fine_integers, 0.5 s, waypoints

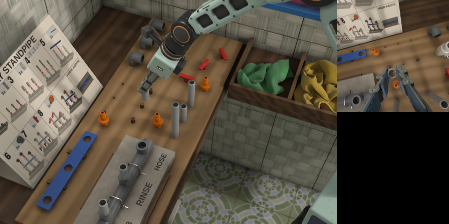R 652 70 181, 42 13 -90, 30 -95 0, 21. Base. Camera 36 708 1156, 40 -48 -78, -77 -64 0
65221,7027,18112,-29640,-4509,-6803,2067,0,0,0

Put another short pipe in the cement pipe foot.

57097,17468,20224,-29585,-4702,-6796,0,0,-1,0
